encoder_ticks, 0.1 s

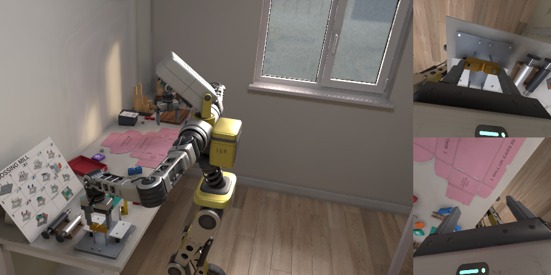R joints 71 86 -62 122 94 -99 81, 330 -370 231, -1 0 -100, -71 -70 1, 104. L joints 70 88 -85 112 84 -77 -66, 338 420 116, -1 0 -100, 100 0 -1, 74. Torso joints 446. Base. Camera -282 1430 1072, 19 -88 -44, -97 -24 6
2854,3030,1346,3433,3118,923,2967,104,2848,3054,1085,3326,3008,1167,1300,74,446,0,0,2048

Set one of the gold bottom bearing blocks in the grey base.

2854,3031,1346,3434,3118,924,2967,104,2846,3054,1084,3327,3006,1168,1301,62,446,0,0,2048
